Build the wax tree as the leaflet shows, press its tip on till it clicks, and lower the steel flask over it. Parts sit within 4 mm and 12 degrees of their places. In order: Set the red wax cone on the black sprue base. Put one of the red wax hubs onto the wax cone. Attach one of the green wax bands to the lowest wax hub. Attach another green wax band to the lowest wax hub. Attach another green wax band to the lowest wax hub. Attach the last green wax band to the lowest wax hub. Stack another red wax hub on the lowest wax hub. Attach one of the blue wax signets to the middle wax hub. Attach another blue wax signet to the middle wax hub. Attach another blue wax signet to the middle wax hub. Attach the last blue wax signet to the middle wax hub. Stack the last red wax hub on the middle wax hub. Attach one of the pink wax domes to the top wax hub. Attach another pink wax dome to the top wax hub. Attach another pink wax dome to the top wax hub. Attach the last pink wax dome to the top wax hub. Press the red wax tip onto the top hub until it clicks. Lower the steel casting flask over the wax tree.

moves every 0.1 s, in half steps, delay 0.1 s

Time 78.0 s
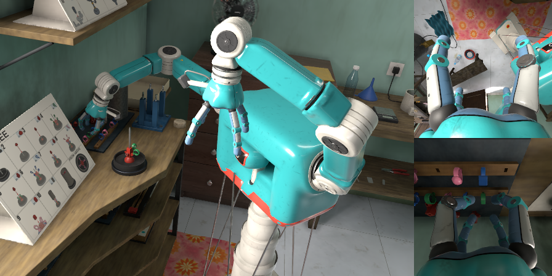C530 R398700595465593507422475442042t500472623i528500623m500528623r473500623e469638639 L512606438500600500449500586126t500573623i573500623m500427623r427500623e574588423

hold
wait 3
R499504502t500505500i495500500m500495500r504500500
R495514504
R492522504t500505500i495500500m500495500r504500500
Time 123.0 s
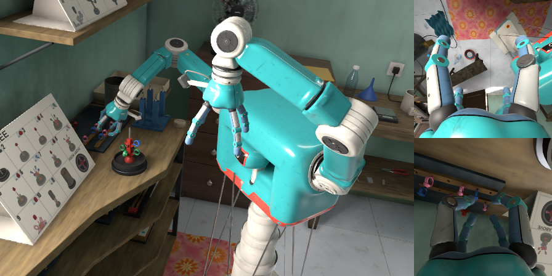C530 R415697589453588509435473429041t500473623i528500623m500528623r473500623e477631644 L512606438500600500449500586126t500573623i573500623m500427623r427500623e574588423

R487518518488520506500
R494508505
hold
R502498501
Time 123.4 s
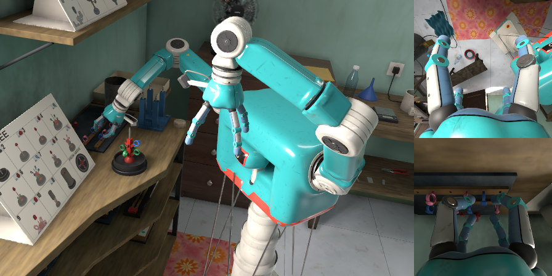C530 R412700592451587509427465441041t500473623i528500623m500528623r473500623e477631644 L512606438500600500449500586126t500573623i573500623m500427623r427500623e574588423

hold
hold
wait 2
R496504499t500505500i494500500m500495500r505500500
R490514500
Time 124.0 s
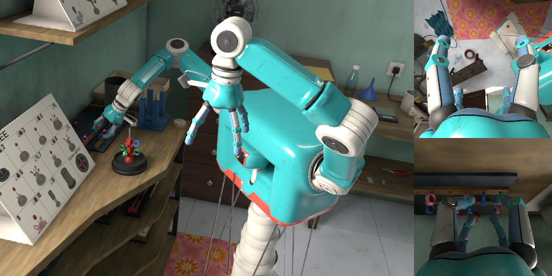C530 R412700592451587509427465441041t500473623i528500623m500528623r473500623e477631644 L512606438500600500449500586126t500573623i573500623m500427623r427500623e574588423

R488520503t500505500i494500500m500495500r505500500
R488520503t500505500i494500500m500494500r505500500
R492514501t500505500i494500500m500495500r505500500
R496508502t500505500i494500500m500494500r505500500
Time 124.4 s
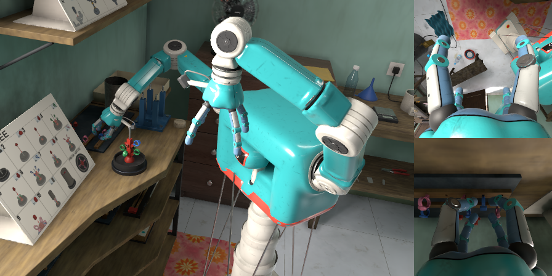C530 R410705593451587509427465441030t500479623i521500624m500522623r478500623e475633643 L512606438500600500449500586126t500573623i573500623m500427623r427500623e574588423

R499502502t500505500i494500500m500494500r505500500
Rt500505500i494500500m500494500r505500500
Rt500505500i494500500m500494500r505500500
Rt500505500i493500500m500494500r505500500
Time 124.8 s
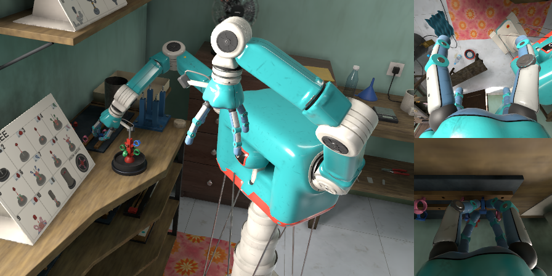C530 R409706593451587509427465441017t500485623i515500624m500516624r484500623e474634643 L512606438500600500449500586126t500573623i573500623m500427623r427500623e574588423

Rt500505500i493500499m500494499r505500500
Rt500505500i493500499m500494499r506500500
Rt500505500i494500499m500494500r506500500
Rt500501499i499500499m500499499r506500499
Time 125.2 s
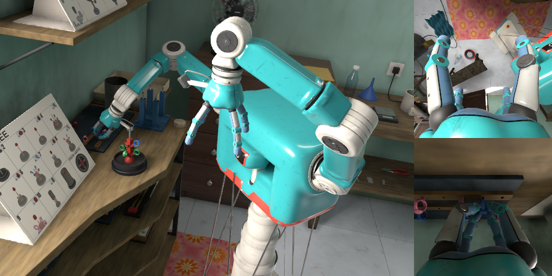C530 R409706593451587509427465441005t500491624i508500624m500510624r490500624e474634643 L512606438500600500449500586126t500573623i573500623m500427623r427500623e574588423

Rt500503498i494500497m500495497r505500497
Rt500507495i489500493m500490493r509500494
Rt500506497i490500495m500491496r507500496
Rt500505498i492500496m500494497r506500497
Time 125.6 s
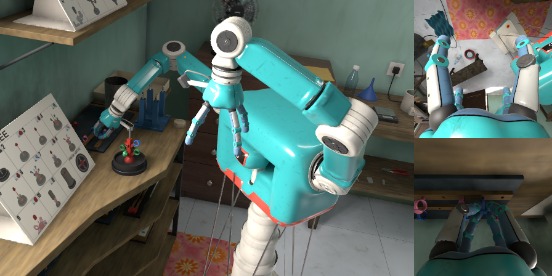C530 R409706593451587509427465441003t500492623i507500623m500508623r491500623e474634643 L512606438500600500449500586126t500573623i573500623m500427623r427500623e574588423

hold
hold
R502486501m500493497
R504476501497502500500m500493496r507500496
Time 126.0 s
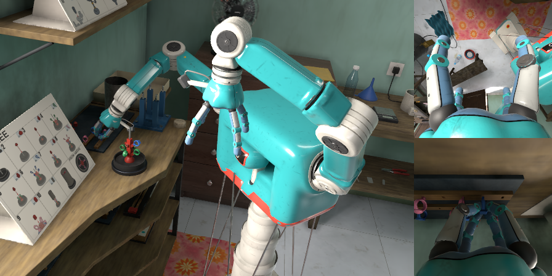C530 R409706593451587509427465441003t500492623i507500624m500509623r491500623e475633643 L512606438500600500449500586126t500573623i573500623m500427623r427500623e574588423

R515472494488514499500t500505497
R528474486478530493500
R540474480467544490500
R550474477461554488500
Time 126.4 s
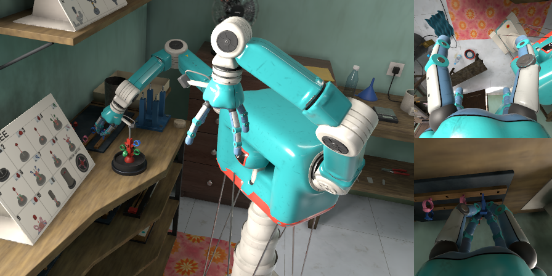C530 R413701591455589506418461458003t500492623i507500624m500508623r491500623e477631645 L512606438500600500449500586126t500573623i573500623m500427623r427500623e574588423

R556474475460560487500
R558476473462562484500
R556472472463564482500
R555470474464564481500
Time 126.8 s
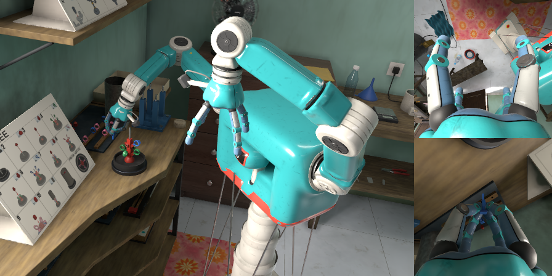C530 R425696584465594497407465510003t500492623i507500624m500508623r491500623e481628646 L512606438500600500449500586126t500573623i573500623m500427623r427500623e574588423

R555470474466564479500
R554470471468566479500
R552470467470566477500
R552472467472564474500
